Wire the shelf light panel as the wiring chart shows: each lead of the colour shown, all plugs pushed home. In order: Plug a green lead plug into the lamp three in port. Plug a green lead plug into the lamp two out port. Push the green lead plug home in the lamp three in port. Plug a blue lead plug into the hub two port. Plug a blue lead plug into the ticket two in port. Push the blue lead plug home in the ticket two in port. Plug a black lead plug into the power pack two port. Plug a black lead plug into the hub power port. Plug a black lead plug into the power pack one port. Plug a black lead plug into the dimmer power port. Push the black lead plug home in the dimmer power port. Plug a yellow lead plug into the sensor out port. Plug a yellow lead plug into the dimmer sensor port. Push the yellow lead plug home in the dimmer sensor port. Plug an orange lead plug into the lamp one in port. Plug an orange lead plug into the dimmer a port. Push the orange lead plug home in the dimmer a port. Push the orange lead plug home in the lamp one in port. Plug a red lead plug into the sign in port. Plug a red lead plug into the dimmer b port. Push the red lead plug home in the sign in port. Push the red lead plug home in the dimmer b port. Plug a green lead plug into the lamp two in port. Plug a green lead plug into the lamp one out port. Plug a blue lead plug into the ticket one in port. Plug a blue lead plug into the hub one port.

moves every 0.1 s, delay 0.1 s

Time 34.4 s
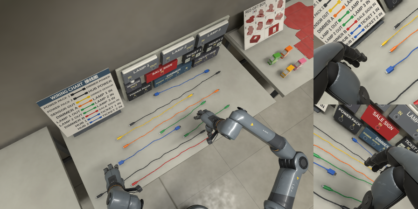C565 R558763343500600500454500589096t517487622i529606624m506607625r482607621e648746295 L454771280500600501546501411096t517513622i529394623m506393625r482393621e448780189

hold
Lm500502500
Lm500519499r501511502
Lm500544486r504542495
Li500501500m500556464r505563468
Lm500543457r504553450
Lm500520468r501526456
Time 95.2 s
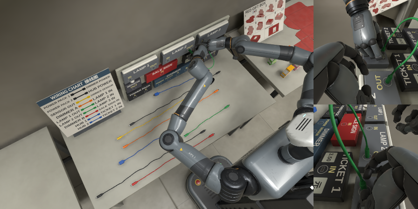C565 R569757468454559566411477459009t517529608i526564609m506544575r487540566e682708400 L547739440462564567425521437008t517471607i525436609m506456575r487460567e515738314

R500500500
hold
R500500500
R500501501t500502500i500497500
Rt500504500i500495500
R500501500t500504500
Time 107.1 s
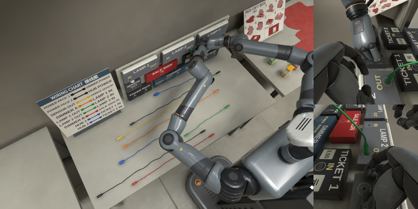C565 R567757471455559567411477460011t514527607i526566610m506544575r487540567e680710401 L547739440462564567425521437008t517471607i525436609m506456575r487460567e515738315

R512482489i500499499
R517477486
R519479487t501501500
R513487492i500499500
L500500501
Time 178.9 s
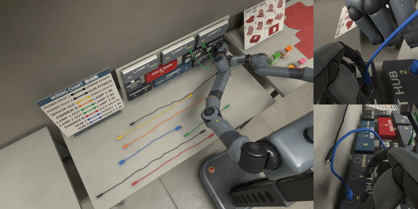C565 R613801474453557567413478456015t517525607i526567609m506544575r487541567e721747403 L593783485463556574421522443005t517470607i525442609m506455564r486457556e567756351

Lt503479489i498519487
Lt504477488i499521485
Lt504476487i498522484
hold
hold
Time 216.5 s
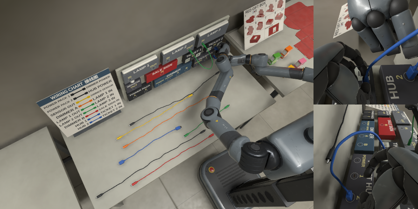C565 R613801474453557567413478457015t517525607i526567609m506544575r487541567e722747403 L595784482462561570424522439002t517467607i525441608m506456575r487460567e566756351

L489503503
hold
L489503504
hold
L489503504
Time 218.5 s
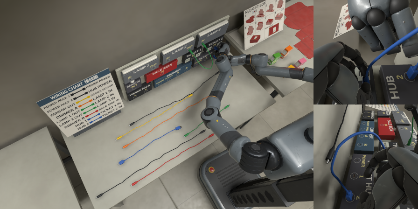C565 R614801474452557567413478456015t517525607i526567609m506544575r487541567e722747403 L595784482463561570423523440002t518467607i525440609m506456575r487460567e566756351

L487504505
L488504505
hold
Li500500503
hold
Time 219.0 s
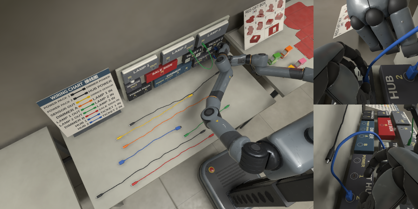C565 R613801474452557567413478456015t517525607i526567609m506544575r487541567e722747403 L595784482463561570423523440002t518467607i525440609m506456575r487460567e566756351

hold
L487503505i500500502
hold
L486503505i500500502
L486503505
hold
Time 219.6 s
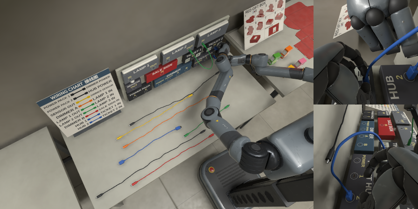C565 R614801474452557567413478456015t517525607i526567609m506544575r487541567e722747403 L595784482463561570423523440002t518467607i525440609m506456575r487460567e566756351

L486503505
hold
L486503505
L487503504
L492502501
L497501497t499503500i500497503
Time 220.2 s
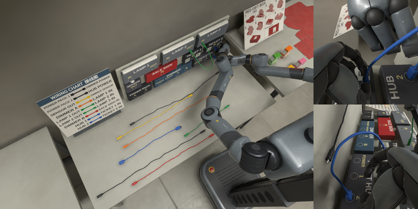C565 R613801474452557567413478456015t517525607i526567609m506544575r487541567e722747403 L595784482463561570423523440002t518467607i525440609m506456575r487460567e566756351

L498501498t500509501i501491502
Li501490501
R501500500 L499500501t500505500i501490500
L500500501
R501500501 L501500501i500498499
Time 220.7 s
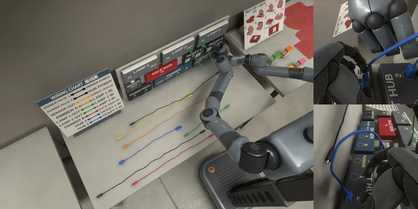C565 R613801474452557567413478456015t517525607i526567609m506544575r487541567e721747404 L594784481462561569424522438015t517475608i526429611m506456575r487460567e566757350

L501498499i500503499
L503490491i500504498
L504481482
L502478478
R499499499 L500481479
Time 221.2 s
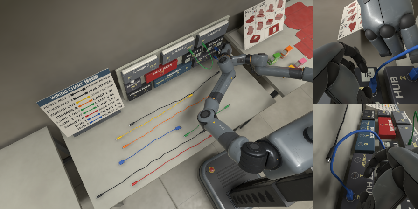C565 R613801475453557567413478456015t517525607i526567609m506544575r487541567e722747403 L596778476462561569424522439014t517475608i526432609m506456575r487460567e562757348

R499500499 L500489487
R498500499 L499497496
L499501500
hold
R500500500
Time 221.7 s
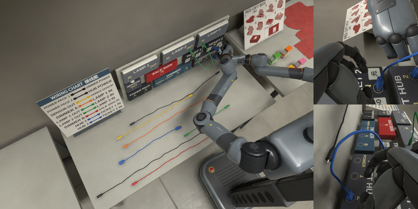C565 R613801474453557567413478457015t517525607i526567609m506544575r487541567e721747403 L596774472462561569424522439014t517475608i526432609m506456575r487460567e557757345

L500500500t500501500
L500502504
L499504508501501500500
L498505510
L499505510501501501500
L499507514501501501500
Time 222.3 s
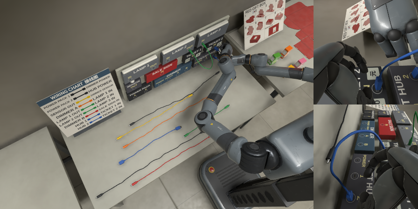C565 R613801474453557567413478457015t517525607i526567609m506544575r487541567e721747403 L595776475462561570424522439015t517476608i526432609m506456575r487460567e559757346

L497509517501501501500
L498509515501501500500
L498507512501501500500
L498507508
L498507505
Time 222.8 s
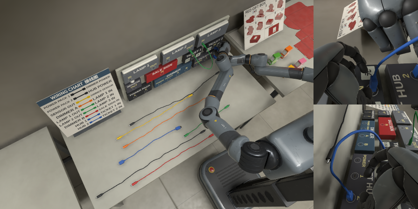C565 R613801474453557567413478457015t517525607i526567609m506544575r487541567e721747403 L594780483463559572422522441015t517476608i526432609m506456575r487460567e565755351

L498507504
L498506504
L499504502
hold
hold
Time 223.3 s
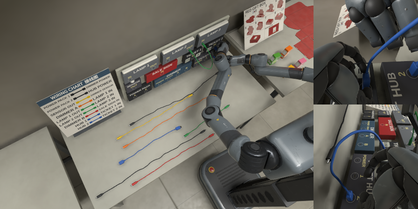C565 R613801474453557567413478457015t517525607i526567609m506544575r487541567e721747403 L593784485463559572422523441015t517476608i526432609m506456575r487460567e568755352

Lt500497500i500502500
Lt500495500i500505500
hold
Li500505500
Lt500498500i500505500
Li500505500
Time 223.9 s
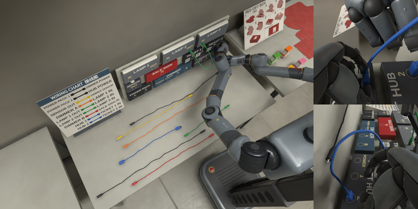C565 R613801474453557567413478456015t517525607i526567609m506544575r487541567e721747403 L593784485463559572422523441008t517471608i525437609m506456575r487460567e568755352

Lt500502500i500501500
Lt501493497i499507496m500500498r500500499
Lt503483491i499515490m500500497r500500497
Lt504477487i499519486
Lt504478488i499518488m500500497r500500497
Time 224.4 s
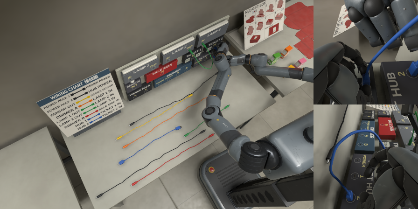C565 R613801474453557567413478456015t517525607i526567609m506544575r487541567e721747403 L593784485463559572422522441005t517470607i525441608m506456573r487460566e568755352

L500499500t504476487i498520487m500500497r500500497
Lm500500497r500500497
R501500500 L500499500m500500497r500500497
L499499500m500500497r500500497
hold
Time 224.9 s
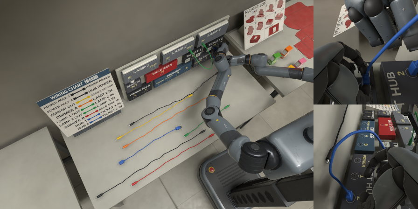C565 R613801474453557567413478456015t517525607i526567609m506544575r487541567e721747403 L593784485463559572422523441004t517470608i525441608m506456569r487460561e568756352

L498499500m500500497r500499498
R499500500
hold
Lt505476486m500499498r500499499
L498499500
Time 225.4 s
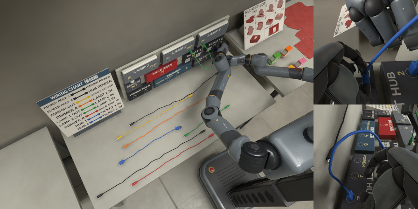C565 R613801474453557567413478457015t517525607i526567609m506544575r487541567e721747403 L593784484463559572422523441004t516469608i525441608m506456565r487459558e567755352

hold
L497499500
L497499501
L496499501
L495500502
hold
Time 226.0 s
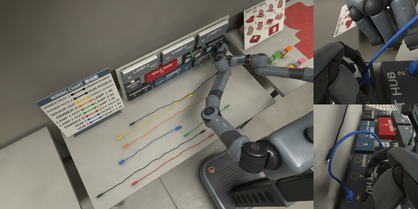C565 R613801474453557567413478457015t517525607i526567609m506544575r487541567e721747403 L593784484463559572422523442005t517469608i525441608m506455564r487458557e567755352

L494500503
hold
hold
hold
hold
L494501501
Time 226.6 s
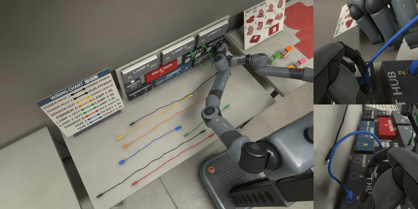C565 R613801474453557567413478457015t517525607i526567609m506544575r487541567e721747403 L592783485463559572422523442004t517469608i525441608m506455564r487458557e567755352

hold
L494501502
L493502503
hold
hold
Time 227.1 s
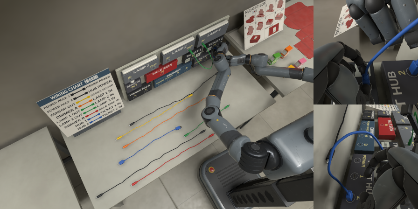C565 R613801474453557567413478456015t517525607i526567609m506544575r487541567e721747403 L592783485464559572422523442004t517469608i525441608m506455564r487458557e567755352

hold
L492502502
hold
L491502503
R499500500
hold
L490503504
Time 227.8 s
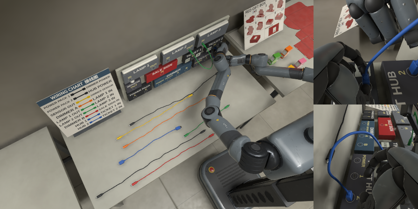C565 R613801474452557567413478456015t517525607i526567609m506544575r487541567e721747403 L592783485464559572422523442004t517469608i525441608m506455564r487458557e567755352

hold
L490502504500499501500
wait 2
L490502503
hold
L489503503
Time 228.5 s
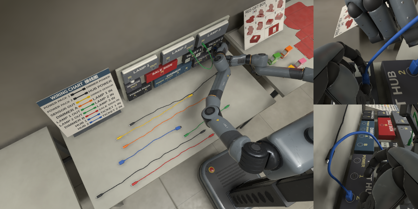C565 R613801474452557567413478457015t517525607i526567609m506544575r487541567e722747403 L592783485464558573421523442004t517469608i525441608m506455564r487458557e567755352

L489503504
hold
L488503504
hold
hold
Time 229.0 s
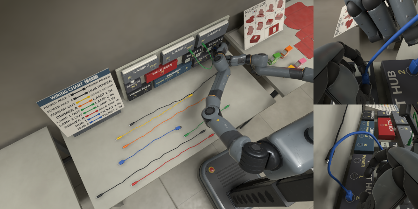C565 R613801474452557567413478457015t517525607i526567609m506544575r487541567e722747403 L592784485463558573422523442004t517468607i525440609m506455564r487458557e567755352

Lt505478488i498523484r500499499
hold
hold
L492501503
hold
